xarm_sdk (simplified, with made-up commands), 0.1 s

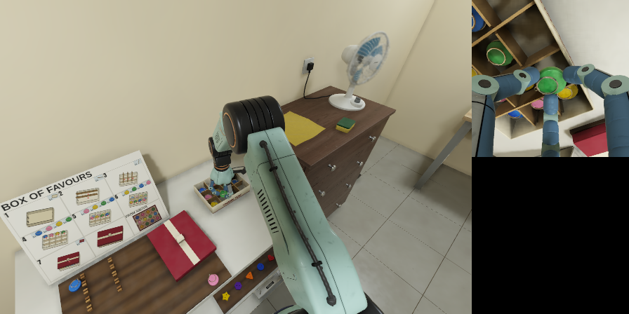R 554 -164 58, 0 0 -100, -51 86 0, 29, tips 0 -22 146, 20 12 146, -19 12 146. Base. Camera 36 159 779, 61 -46 -65, -60 -80 0
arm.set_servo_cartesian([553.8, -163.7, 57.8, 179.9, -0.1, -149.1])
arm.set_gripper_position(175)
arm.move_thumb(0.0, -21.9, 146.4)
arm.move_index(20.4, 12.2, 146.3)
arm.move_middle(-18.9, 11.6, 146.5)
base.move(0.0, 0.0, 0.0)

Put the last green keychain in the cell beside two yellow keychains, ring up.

arm.set_servo_cartesian([553.7, -163.6, 57.9, 179.9, -0.1, -149.1])
arm.set_gripper_position(92)
arm.move_index(20.0, 12.2, 146.3)
base.move(-0.2, 0.2, 0.0)
